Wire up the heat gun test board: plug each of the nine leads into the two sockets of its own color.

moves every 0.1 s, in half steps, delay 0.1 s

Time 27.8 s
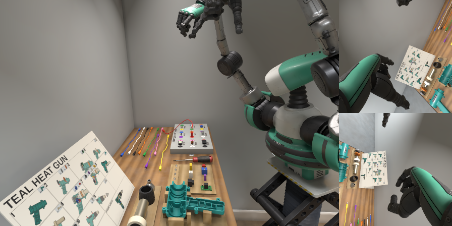C516 R514485455464592513442488419012t517528606i518566607m506543574r490540566l479539560e572512505 L528485391471592474585512448072t515512623i515395624m506456575r490460566l478461559e597514368

Le518490495
Le521488495
Le518490498
hold
L500500500e509496499
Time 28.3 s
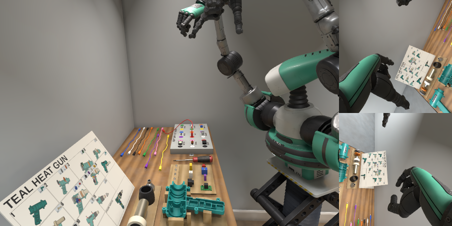C516 R514485455464592513442488419012t517528606i518566607m506543574r490540566l479539560e572512505 L528485391471592474585512449072t515512623i515395624m506456575r490460566l478461559e601512368

hold
hold
hold
B500500499
B501499494
B502499487
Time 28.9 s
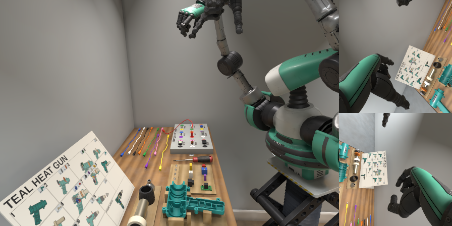C516 R514485455464592513442488419012t517528606i518566607m506543574r490540566l479539560e572512505 L528485391471592474585512448072t515512623i515395624m506456575r490460566l478461559e601512368

B503498477
B503497468
B504495459
B505495452
B507494445
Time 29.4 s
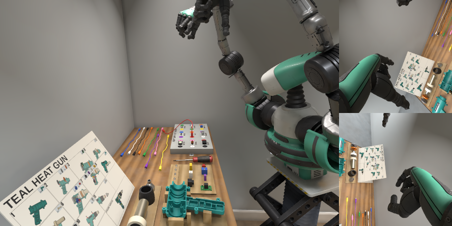C516 R514485469465592517434488426012t517528606i518566607m506543574r490540566l479539560e577512514 L520485404469592478579512440072t515512623i515395624m506456575r490460566l478461559e590512374

B507494438
B508493431
B508492426
B509491421
B509491418
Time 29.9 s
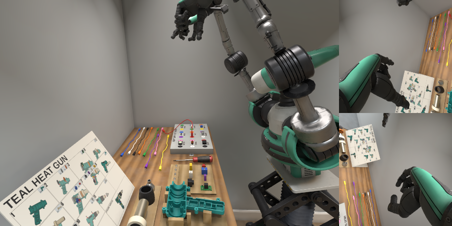C516 R518485501470592524418488444012t517528606i518566607m506543574r490540566l479539560e591512530 L509485436464592486562512423072t515512623i515395624m506456575r490460566l478461559e569512392

B509491415
B509491414
B509491412
R503498499 B510491413
B510491414
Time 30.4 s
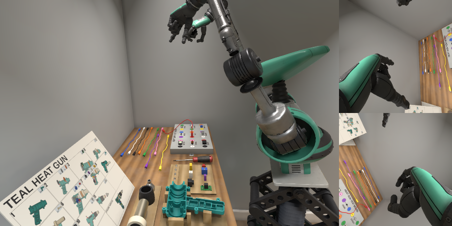C516 R532485536478592532406488468012t517528606i518566607m506543574r490540566l479539560e609512542 L506485475462592496539512409072t515512623i515395624m506456575r490460566l478461559e553512413

B509491416
B509491419
B508492423
B508493428
B507493433
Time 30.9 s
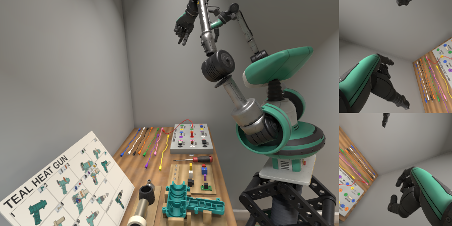C516 R561485569489592537401488500012t517528606i518566607m506543574r490540566l479539560e637512551 L517485521462592508508512401072t515512623i515395624m506456575r490460567l478461559e541512449

B507494440
B506494447
B505495454
B504496462
B503498471
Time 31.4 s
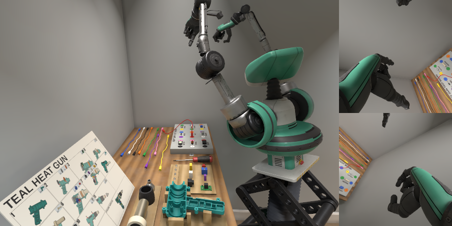C516 R582485584496592538403488519012t517528606i518566607m506543574r490540566l479539560e653512552 L530485545465592515489512401072t515512623i515395624m506456575r490460566l478461559e539512469

B503498480
B502499489
hold
hold
hold
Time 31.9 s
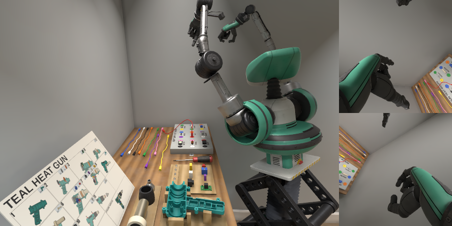C516 R588485588498592538404488524012t517528606i518566607m506543574r490540566l479539560e656512552 L534485551465592517484512402072t515512623i515395624m506456575r490460566l478461559e539512473

hold
hold
hold
hold
hold
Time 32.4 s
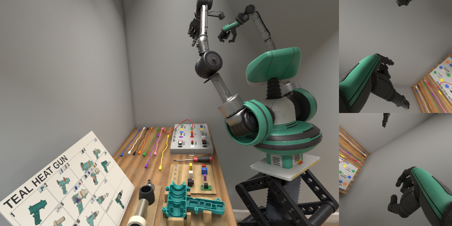C516 R588485587498592539404488524012t517528606i518566607m506543574r490540566l479539560e656512552 L534485551465592517484512402072t515512623i515395624m506456575r490460566l478461559e539512473

hold
E506500
E525500
E554500
E587500
E618500
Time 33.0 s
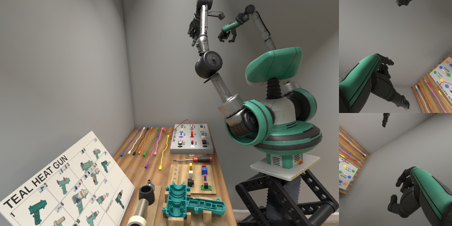C516 R588485587498592539404488524012t517528606i518566607m506543574r490540566l479539560e656512552 L534485551465592517484512402072t515512623i515395624m506456575r490460566l478461559e539512473

E642500
E659500
E665500
E663500
E650500
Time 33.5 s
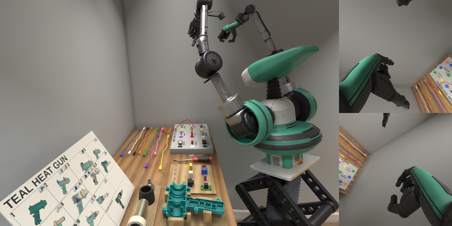C516 R588485587498592539404488524012t517528606i518566607m506543574r490540566l479539560e656512552 L534485551465592517484512402072t515512623i515395624m506456575r490460566l478461559e539512473

E628500
E598500
E563500
hold
hold
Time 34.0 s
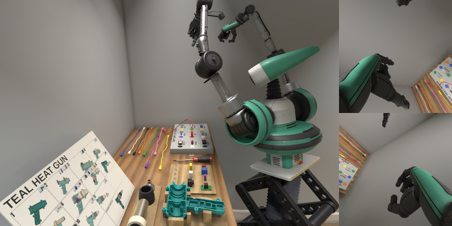C516 R588485587498592539404488524012t517528606i518566607m506543574r490540566l479539560e656512552 L534485551465592517484512402072t515512623i515395624m506456575r490460566l478461559e539512473

hold
hold
hold
hold
L494534506496486495500t500499500i500505501
L486568513492472488500t500494501i500511501
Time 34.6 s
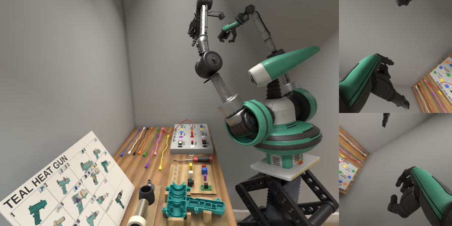C516 R588485587498592539404488524012t517528606i518566607m506543574r490540566l479539560e656512552 L534487551466593515487512402071t515512623i515396624m506456575r490460566l478461559e538512473

L477586520488464485500t500489501i500509501
L474582522490464482500t500492501i500506500
L473580526490464482500t500494500i500505500e473522503
L473576526492466484500t500497500i500502500
L471574527494466483500t500489501i500511501m500500498r500500499
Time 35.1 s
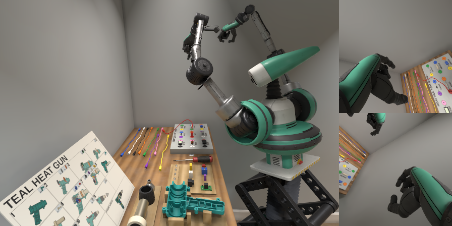C516 R588485587498592539404488524012t517528606i518566607m506543574r490540566l479539560e656512552 L528508556478597498519502402053t515500624i515408625m506456575r490460566l478461559e528519473

L467576528494464483500t500497500i500501500m500500499
L464574531494464483500
L464574531496464482500m500500501
L465572533499464484500
L464570531500464483500e486522515
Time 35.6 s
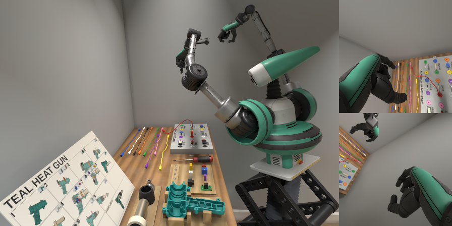C516 R588485587498592539404488524012t517528606i518566607m506543574r490540566l479539560e656512552 L519528564495599490549493413049t515497624i515410625m506456574r490460566l478461559e523526478

L464568531500466483500e490520514
L462568532502464482500
L463570534502464482500
L463568534503464484500
L463568534503464484500
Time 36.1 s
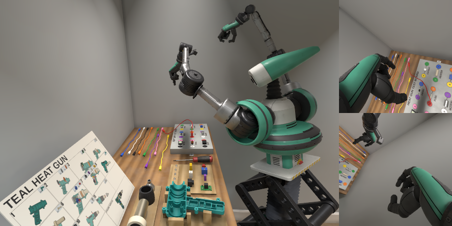C516 R588485587498592539404488524012t517528606i518566607m506543574r490540566l479539560e656512552 L511546573514599493572485432050t515497624i515410625m506456574r490460566l478461559e521532482

L463568534506464485500
L464568531507464485500
L464568531507464485500e493528515
L464566531508464487500e496524512
L466566531508464487500
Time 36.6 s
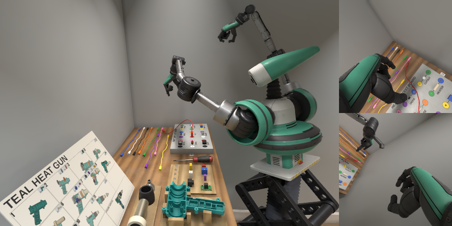C516 R588485587498592539404488524012t517528606i518566607m506543574r490540566l479539560e656512552 L502563582528596505587477457050t515497624i515410625m506456574r490460566l478461559e519540487

L468568530511464488500
L468568530511464488500
L467568528511464488500
L470568525511464490500
L472568524511464490500
